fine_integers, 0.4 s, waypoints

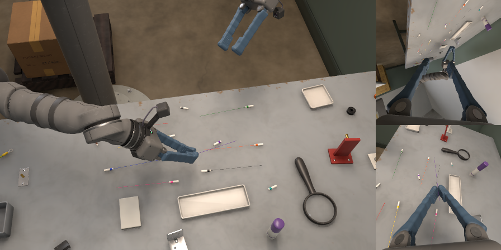R 741 -45 104, 43 61 -67, 90 -26 34, 0. L 593 210 201, 22 -84 -50, 85 -8 51, 50. Camera 1058 -309 926, -41 32 -85, 62 78 0
74066,-4518,10358,-20378,-17719,-11737,0,59295,21004,20051,17554,11891,-4129,5000

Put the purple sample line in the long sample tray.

81356,-9288,8375,-23987,-18018,-12690,2,59302,21010,20035,17550,11888,-4131,5000
